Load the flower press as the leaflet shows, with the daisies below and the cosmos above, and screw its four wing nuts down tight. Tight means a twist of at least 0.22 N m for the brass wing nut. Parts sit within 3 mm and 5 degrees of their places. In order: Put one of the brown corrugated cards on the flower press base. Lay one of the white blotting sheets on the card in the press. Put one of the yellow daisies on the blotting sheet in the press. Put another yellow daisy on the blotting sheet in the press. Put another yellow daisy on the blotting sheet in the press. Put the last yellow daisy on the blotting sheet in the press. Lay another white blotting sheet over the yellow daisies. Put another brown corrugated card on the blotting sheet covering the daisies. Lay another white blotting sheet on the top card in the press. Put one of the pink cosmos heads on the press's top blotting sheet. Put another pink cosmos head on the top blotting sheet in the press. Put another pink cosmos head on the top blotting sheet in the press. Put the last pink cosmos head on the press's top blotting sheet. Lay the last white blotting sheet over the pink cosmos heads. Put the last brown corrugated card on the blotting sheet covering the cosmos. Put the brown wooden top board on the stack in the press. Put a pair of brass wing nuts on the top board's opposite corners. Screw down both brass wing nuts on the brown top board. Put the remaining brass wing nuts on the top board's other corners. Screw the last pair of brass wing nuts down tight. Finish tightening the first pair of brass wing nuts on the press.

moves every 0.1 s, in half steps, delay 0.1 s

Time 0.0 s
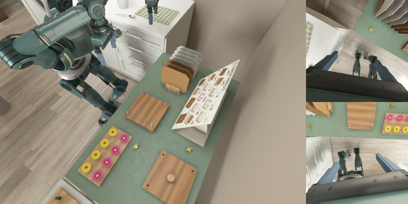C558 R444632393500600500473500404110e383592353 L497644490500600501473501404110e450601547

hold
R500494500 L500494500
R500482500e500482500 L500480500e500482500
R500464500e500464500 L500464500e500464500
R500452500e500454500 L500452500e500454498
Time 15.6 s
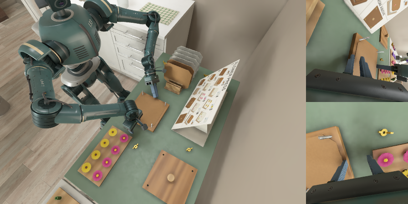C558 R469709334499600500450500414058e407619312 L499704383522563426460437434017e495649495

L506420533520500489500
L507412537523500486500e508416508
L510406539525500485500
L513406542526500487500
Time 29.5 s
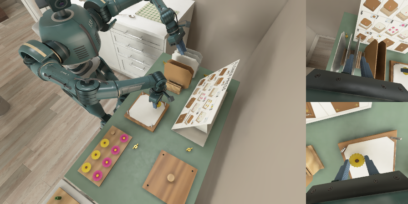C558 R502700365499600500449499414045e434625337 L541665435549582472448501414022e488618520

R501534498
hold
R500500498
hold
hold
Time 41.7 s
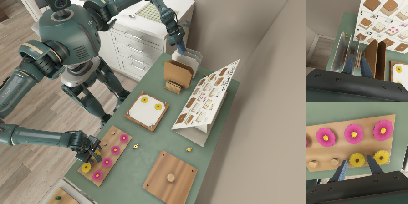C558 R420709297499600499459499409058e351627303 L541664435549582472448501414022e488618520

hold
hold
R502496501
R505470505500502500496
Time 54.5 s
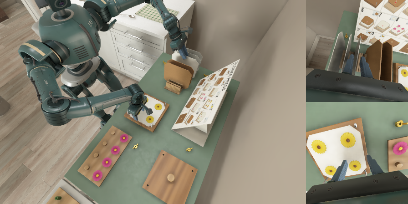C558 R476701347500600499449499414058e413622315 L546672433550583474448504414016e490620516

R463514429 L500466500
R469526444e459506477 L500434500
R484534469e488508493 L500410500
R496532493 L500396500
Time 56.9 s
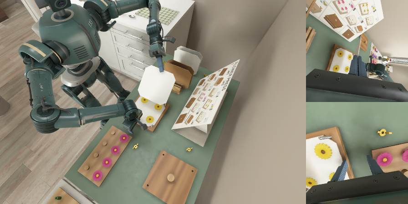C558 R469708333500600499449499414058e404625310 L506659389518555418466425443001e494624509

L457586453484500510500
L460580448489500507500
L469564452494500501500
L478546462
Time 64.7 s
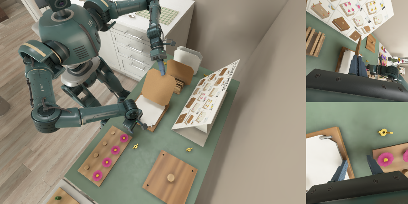C558 R469708334500600499449499414058e404625310 L508665390522562425461435435002e495627506

L457534461471502518500
L455548452477502514500
L457556445484500508500e502570458
L467550451491498504500e501558454
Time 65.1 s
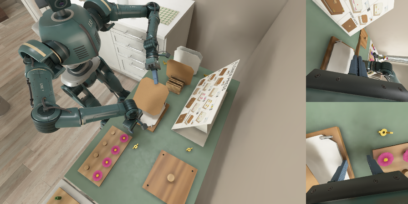C558 R469708334500600499449499414058e404625310 L499674381514549414469420449002e495640504

L477538465
L489522482
hold
hold
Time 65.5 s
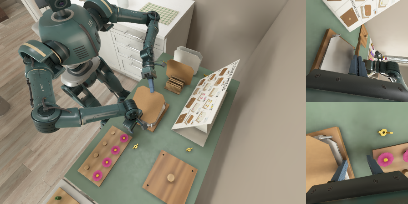C558 R469708334500600499449499414058e404625310 L494681374515547413471418451002e495649496

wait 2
R499500496 L493512489
R499500494 L489522482500500500515
L492516485
hold
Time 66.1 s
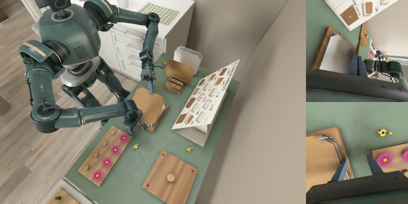C558 R469708333500600499449499414058e404625310 L493683372514547413471418451003e494652494

hold
R498500500 L501504504
L505520511507500496500
R500500500 L511536518514500490500
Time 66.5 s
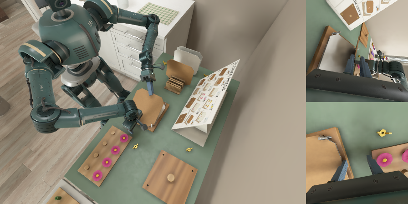C558 R469708333500600499449499414058e404625310 L493684372515547413471418451017e494653494

L513544519516500490500
L511548520518500489500
R500500502 L509550518518500489500
L508548515518500489500e502500491
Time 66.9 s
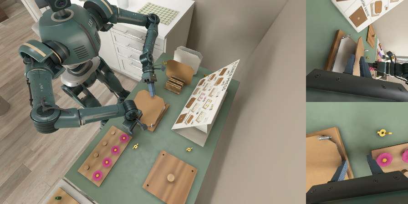C558 R469708333500600499449499414058e404625310 L495693376519555419465426442017e494652494

R500500502 L509542512516500492500e504496491
R502500501 L510530514513500495500e503494495
L512516522e499494513
R500500502 L515502527501500498500e498490523
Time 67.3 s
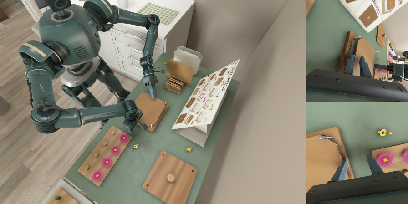C558 R469708334500600499449499414058e404625310 L497702379522563425460436434017e495652493

L511500520
hold
L500500500
hold
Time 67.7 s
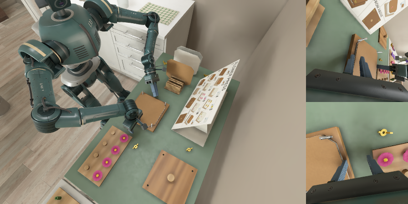C558 R469709334500600499449499414058e404625310 L500702383523563426459437434017e494651496

hold
hold
L503474514507500496500
L510446531515500492503
L515426544520500489500
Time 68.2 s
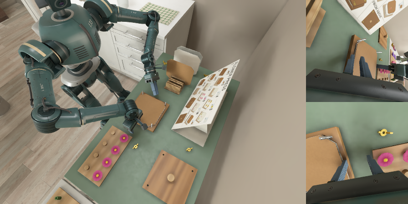C558 R469709334500600499449499414058e404625310 L500698385524565428458440432017e495649497

L517418549522500488500
L517412551524500488500e503424526
L520412555524500488500e498424525
L530418561525500485500e491434529
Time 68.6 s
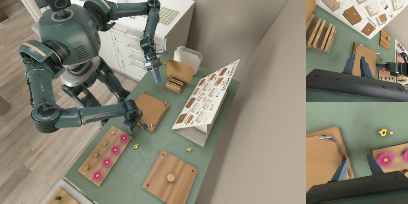C558 R469709334500600499449499414058e404625310 L504680396531573439454456423020e496634502

L540428566525500485500e487448536
L551442572524500488500e483462537
L562456575522500488500e480472542
L571472577520500489500e478480543
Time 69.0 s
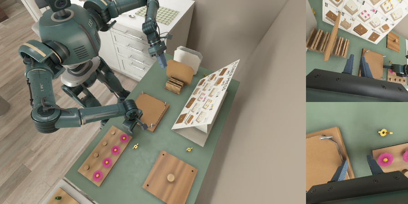C558 R469708334500600499449499414058e404625310 L513666410538579453450475417020e493622510

L577482575520500489500
L577488575518500489500
L577490577518500489500
L577494577516500490500
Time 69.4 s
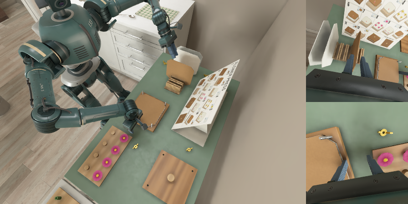C558 R469709334500600499449499414058e404625310 L530662427545582464448491415020e489620519

L576500571515500492500
L562512556509498496500
L542520537505498497500
L521516519
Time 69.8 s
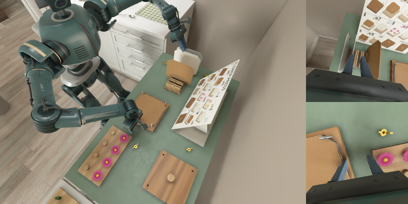C558 R469708334500600499449499414058e404625310 L544663440548583471448500414020e486622523

hold
hold
hold
hold
L509514494e504494493
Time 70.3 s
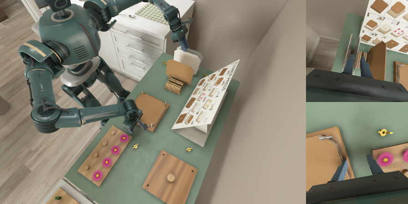C558 R469708334500600499449499414058e404625310 L546665442549582472448502414020e486623524

L516530490502500500500
L518534489504500499500
L516530492
L509516496
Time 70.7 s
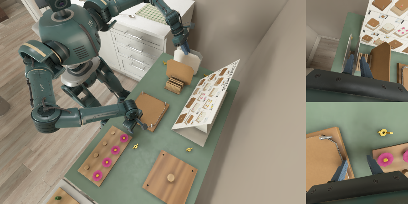C558 R469709334500600499449499414058e404625310 L549670440549583473448503415020e487623522

hold
L500500500
L500500500500500500480
hold
hold
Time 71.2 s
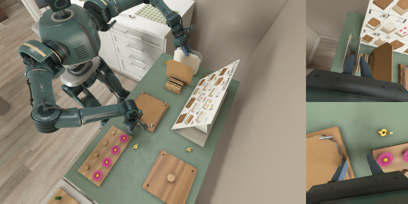C558 R469708334500600499449499414058e404625310 L550672440550583473448503414015e488623521

hold
L500494500
L500470498
L500440498
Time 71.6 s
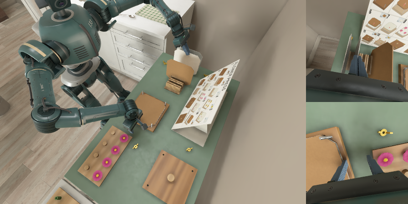C558 R469708334500600499449499414058e404625310 L550671440550583474448504414001e488623521

L500414498500500500500
L500400500
L500394500e499462490
L500396500e500458485
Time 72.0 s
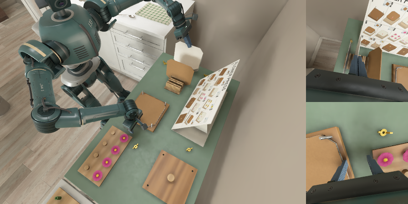C558 R469708334500600499449499414058e404625310 L550655440550583474448504414001e488618520

L502396500
L500398498
L493402489494500501500
L481416476489500505500
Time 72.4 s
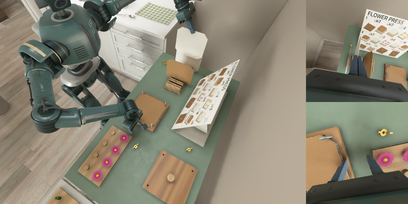C558 R469708334500600499449499414058e404625310 L550632440550583474448504414001e488610516

L464458456480500511500
L449500437473500515500e501500498
L443520430470500518500
L441524430468500519500
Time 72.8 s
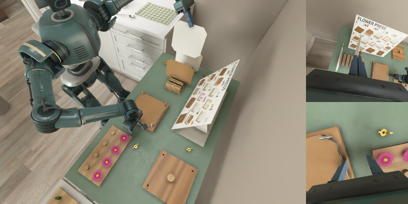C558 R469708334500600499449499414058e404625310 L543622430543582462449488415001e489607513

L439528431468500519500
L439534431468500519500
L441542430468500519500e504522501
L441552430470500518500
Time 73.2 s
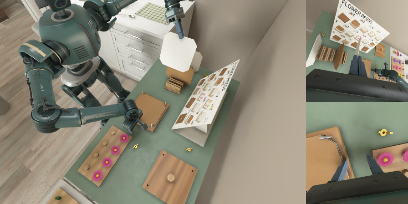C558 R469708334500600499449499414058e404625310 L530628415533576444453461421001e490612513

L442560436471500518500
L446568442473500515500
L452574448475500515500
L454578450476502512500
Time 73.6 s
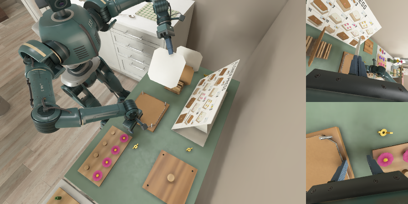C558 R469708334500600499449499414058e404625310 L517641401524566428460440431001e491618513

L455580452478502512500
L455580454480500511500
L455580454480500511500
L454580450482500511500
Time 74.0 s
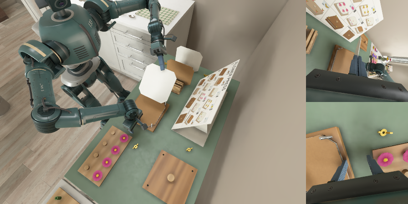C558 R469708334500600499449499414058e404625310 L507658391518555418466426443001e493629510

L458576447487500507500e508568459
L461572446491500504500e506564449
L469558452e502556452
L479542464e499546463
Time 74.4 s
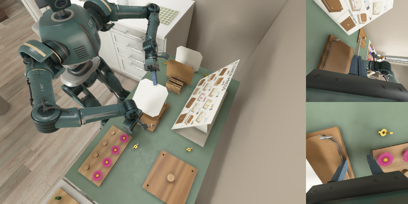C558 R469708334500600499449499414058e404625310 L497674379515547413470418451001e495643501

L489520480
hold
L500500500
hold
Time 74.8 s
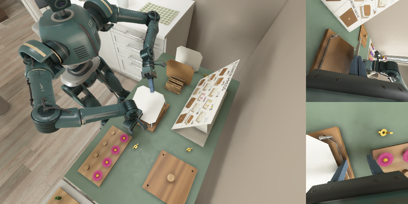C558 R469708334500600499449499414058e404625310 L494680374515546413470418451001e495649496

L498502499
R500500498 L494512493
L490520486500500500517
R500500498 L493516489
hold
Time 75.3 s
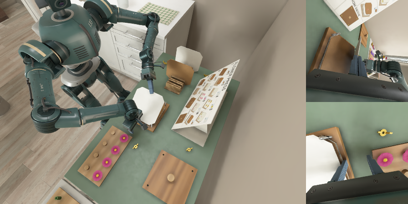C558 R469708334500600499449499414058e404625310 L493682373515547413470418451002e494652495

hold
L502502501502500500500
L506518509507500496500
L511536518513500493500
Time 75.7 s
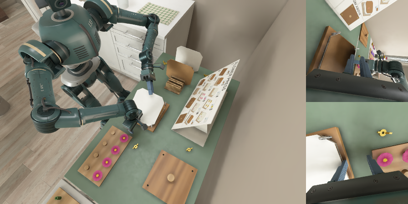C558 R469708333500600499449499414058e404625310 L493683372515547413470418451018e494652494

L514546521516500490500
L511548520518500489500
L508548516520500489500
R500500502 L508548515518500491500e503494489
